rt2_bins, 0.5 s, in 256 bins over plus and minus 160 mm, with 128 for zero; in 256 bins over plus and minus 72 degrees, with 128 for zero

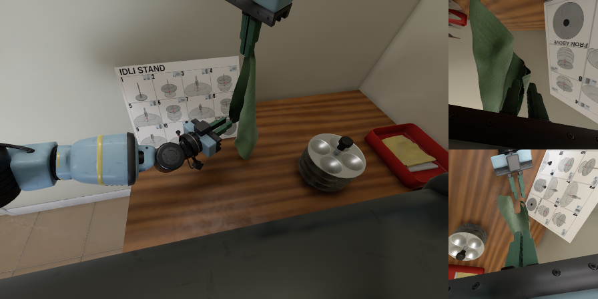R 525 -137 398, 19 1 -98, 81 56 16, 2. L 538 -95 175, 56 -82 -11, 83 56 1, 15. Base. Camera 153 -14 567, 58 -12 -80, -20 -98 0

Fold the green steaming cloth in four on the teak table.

0 128 128 128 128 128 128 247 137 116 124 117 121 128 220 128 128 128
